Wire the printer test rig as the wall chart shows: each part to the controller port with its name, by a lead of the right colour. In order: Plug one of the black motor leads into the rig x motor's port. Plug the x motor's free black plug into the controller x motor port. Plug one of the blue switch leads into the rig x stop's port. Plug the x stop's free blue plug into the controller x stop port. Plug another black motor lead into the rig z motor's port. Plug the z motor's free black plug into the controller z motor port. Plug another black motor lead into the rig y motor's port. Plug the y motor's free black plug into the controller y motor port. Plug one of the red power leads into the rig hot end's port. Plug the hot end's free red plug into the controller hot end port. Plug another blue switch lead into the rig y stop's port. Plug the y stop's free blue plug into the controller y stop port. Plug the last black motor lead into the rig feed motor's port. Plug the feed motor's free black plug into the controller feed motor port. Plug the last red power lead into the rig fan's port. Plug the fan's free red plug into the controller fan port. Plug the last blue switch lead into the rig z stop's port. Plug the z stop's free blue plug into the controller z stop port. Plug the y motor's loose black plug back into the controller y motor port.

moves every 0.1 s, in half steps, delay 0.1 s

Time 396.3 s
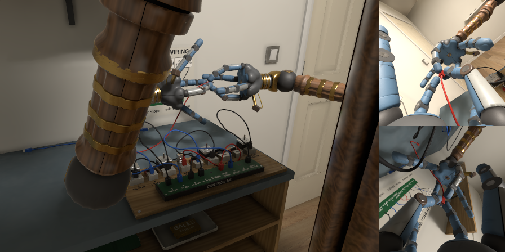C521 R523547488401500486500400500005t500488678i616500677m500513678r384500676e665544422 L517548486589491545545500411019t500519678i645500659m500481678r356500660e462559351

hold
hold
hold
Lt500498501m500502501
Lt500496501m500504501
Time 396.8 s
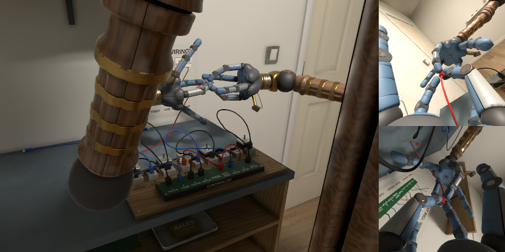C521 R523547488401500486500400500005t500488678i616500677m500513678r384500676e665545422 L516548486589490545545500411019t500519678i646500658m500481678r356500659e463559350

Lt500496500m500505500
Lt500494500m500506500
Lt500494500m500506500
Lt500499500m500503500
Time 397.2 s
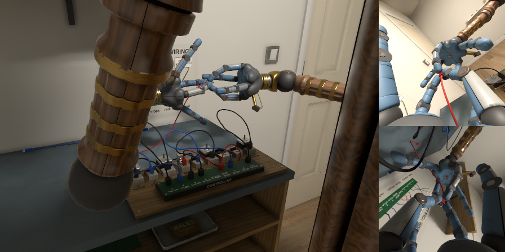C521 R523547488401500486500400500005t500488678i616500677m500513678r384500676e665545422 L516548486589490545545500411009t500514680i646500658m500485680r356500659e463559350

Lt500486492i497500503m500521488r500501500
Lt500473482i492500506m500539472r504500503
Lt500464473m500549457r508500506
Li492500506r509500507
